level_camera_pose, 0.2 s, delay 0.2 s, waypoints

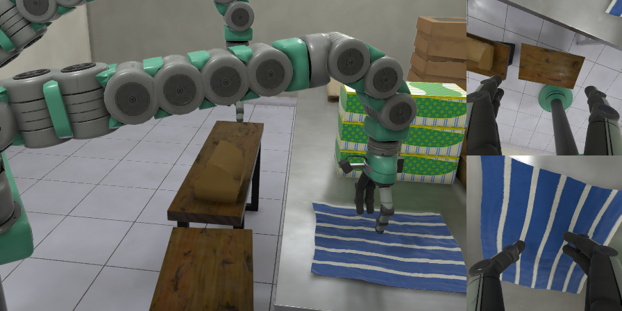R 300 485 866, 0 100 1, -12 -1 99, 60, tips 0 -39 145, 12 38 147, -12 38 147. L 13 356 1208, 0 100 0, 12 0 -99, 126, tips 0 75 145, 12 -74 147, -12 -74 147. Camera 1305, 1 38 93, 100 -2 0
R575621467500600501488499599060t500500500i500500500m500500500 L503589552500600500512500401126t500500500i500500500m500500500

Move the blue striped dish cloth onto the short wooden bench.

R579628468500600500488500599060t500500501
